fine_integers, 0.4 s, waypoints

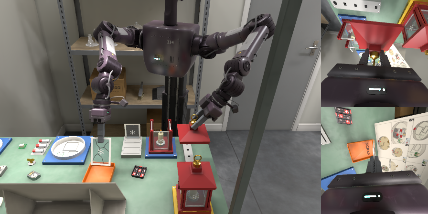R 738 -27 1101, 44 14 -89, 84 29 46, 1. L 548 287 1139, 23 -56 -80, 92 39 0, 31. Base. Camera 1329 441 1676, -80 -31 -51, -37 93 2
73802,-2689,110131,16307,22845,5521,106,54779,28716,113934,14165,21345,-4794,3088,0,0,0

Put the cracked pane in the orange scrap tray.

77262,-4057,104216,16240,22511,5992,1,54778,28682,113926,14170,21346,-4800,42,2,-23,-2
